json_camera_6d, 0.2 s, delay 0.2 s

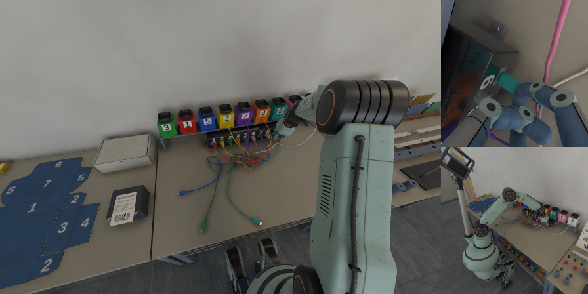R 327 -70 846, -2 30 95, 17 94 -30, 18, tips 0 28 102, 7 9 146, -6 10 146. Base. Camera 644, 0 -66 -75
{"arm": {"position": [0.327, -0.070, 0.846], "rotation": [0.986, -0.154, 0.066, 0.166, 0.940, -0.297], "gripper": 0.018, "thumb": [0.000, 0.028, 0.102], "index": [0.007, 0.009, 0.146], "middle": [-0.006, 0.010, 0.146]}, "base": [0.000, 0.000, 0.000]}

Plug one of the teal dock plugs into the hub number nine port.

{"arm": {"position": [0.324, -0.080, 0.854], "rotation": [0.986, -0.155, 0.066, 0.167, 0.942, -0.290], "gripper": 0.006, "thumb": [0.000, 0.028, 0.102], "index": [0.000, 0.001, 0.142], "middle": [0.001, 0.001, 0.141]}, "base": [0.000, 0.000, 0.000]}
